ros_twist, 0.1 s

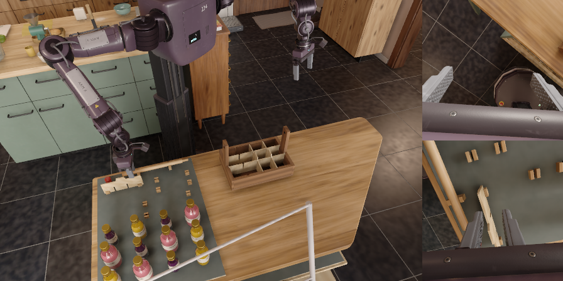R 174 -504 126, 0 1 -100, 71 -71 0, 26. L 473 312 283, 17 0 -99, -3 -100 0, 110. Base. Camera 947 -859 1070, -48 52 -71, 77 64 -5

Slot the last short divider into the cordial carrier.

right_twist: {linear: {x: -0.136, y: -0.107, z: -0.012}, angular: {x: -0.02, y: -0.03, z: 0.44}}
right_gripper: {position: 0.026}
left_twist: {linear: {x: 0.000, y: 0.000, z: 0.000}, angular: {x: 0.00, y: 0.00, z: 0.00}}
left_gripper: {position: 0.110}
cmd_vel: {linear: {x: 0.000, y: 0.000}, angular: {z: 0.00}}
